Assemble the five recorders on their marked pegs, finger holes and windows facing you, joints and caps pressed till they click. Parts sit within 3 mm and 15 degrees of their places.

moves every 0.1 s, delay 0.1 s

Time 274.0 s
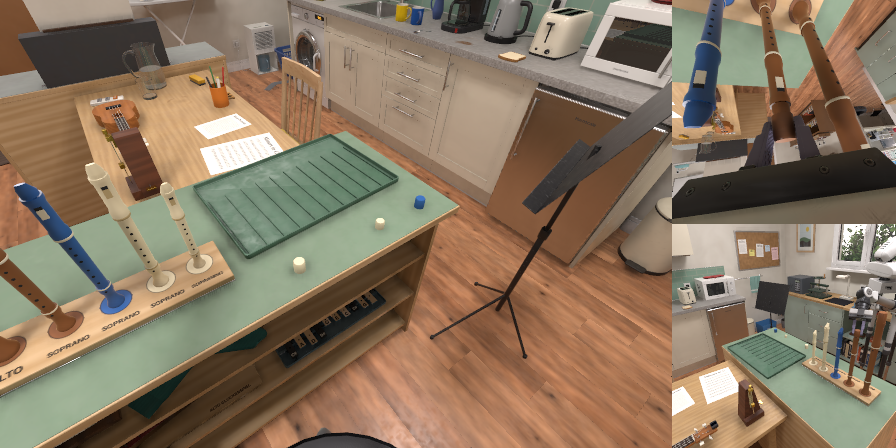C543 R360574338439572533453501412028e414567237

R500508500
R499509500e500502498
R498510500499500499500
R498510500
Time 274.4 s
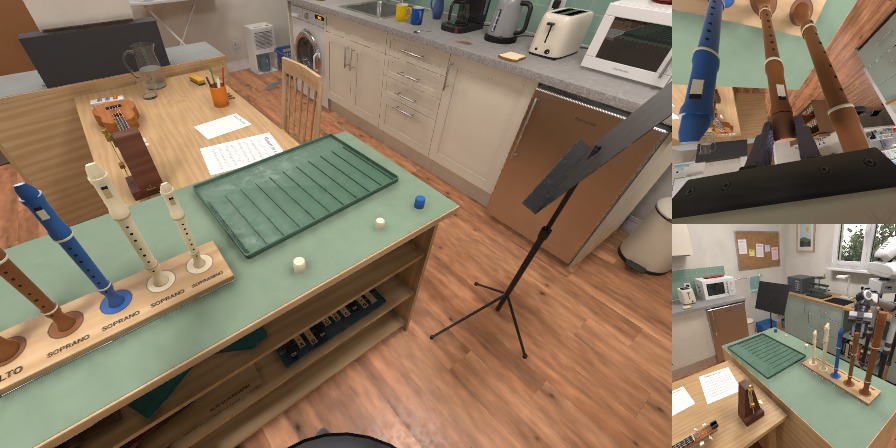C543 R359577338438571533453501412028e414568236

R498511501499500498500
R498511501
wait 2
R500506501499500499500
R501502500499500499515
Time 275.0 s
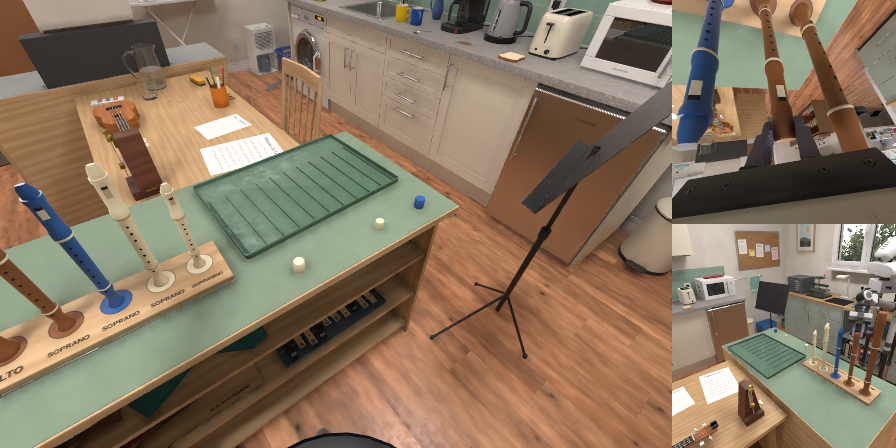C543 R359577338439572533453501412028e414568237

R501501500
R501501500500500500500
hold
R500499499
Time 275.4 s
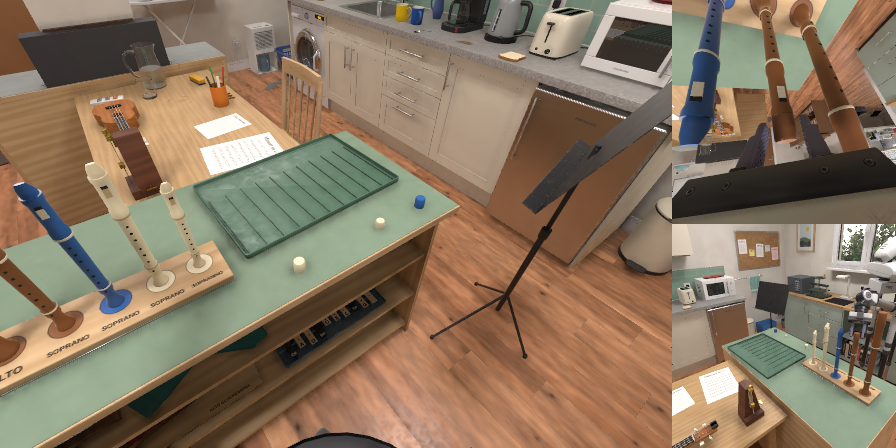C543 R360577338438571533453501412043e414568236

hold
hold
hold
R506494497
R513487494500500500497
